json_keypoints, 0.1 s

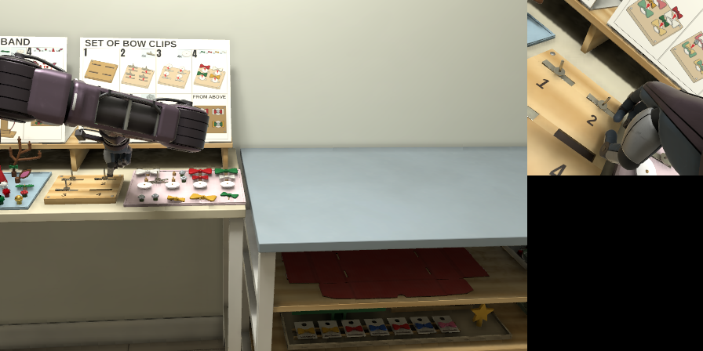R 465 -63 42, -8 8 -99, 90 44 -3, 6, tips 15 26 90, 15 53 92, 6 36 62, -8 34 55, -18 33 50. Base. Camera -618 -817 578, 88 28 -38, 31 -95 3
{"arm": {"points": [474.1, -72.8, 161.7, 453.5, -68.6, 42.8, 476.6, -57.1, 42.0], "thumb": [14.9, 26.1, 90.5], "index": [14.8, 52.6, 92.1], "middle": [5.6, 36.3, 62.0], "ring": [-8.0, 34.2, 55.5], "little": [-18.0, 33.1, 49.8]}, "base": [0.0, 0.0, 0.000]}

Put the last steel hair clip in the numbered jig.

{"arm": {"points": [490.4, -95.6, 163.6, 472.0, -91.9, 44.3, 497.2, -84.5, 43.6], "thumb": [15.0, 26.1, 90.4], "index": [14.7, 52.6, 92.1], "middle": [5.6, 36.3, 62.2], "ring": [-8.0, 34.2, 55.6], "little": [-17.8, 33.1, 49.2]}}
